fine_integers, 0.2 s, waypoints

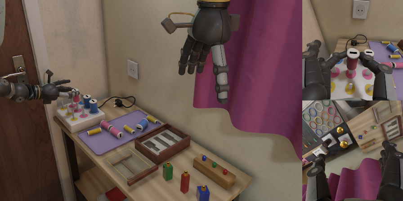R 529 -110 452, 0 0 -100, 0 100 0, 126, tips 0 -75 145, 23 74 147, 0 74 147, -23 74 147. L 232 555 149, 88 39 -27, 40 -91 0, 23, tips 0 22 144, 23 -77 145, 0 -18 146, -23 -78 145. Base. Camera 283 -573 673, 24 85 -47, 96 -27 0
52948,-10977,45178,-8,-31397,27,12610,0,-7532,14508,2303,7366,14673,0,7366,14673,-2303,7366,14673,23176,55513,14851,-22714,-4762,-17195,2252,0,2203,14407,2303,-7739,14543,0,-1819,14605,-2303,-7761,14505,0,0,0

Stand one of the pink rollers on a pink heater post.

52933,-10971,45187,-7,-31390,36,12610,0,-7528,14510,2303,7360,14675,0,7360,14675,-2303,7360,14675,23193,55520,14362,-22716,-4762,-17195,784,0,104,13557,2303,-7732,14548,0,1105,13133,-2303,-7752,14507,1,5,4
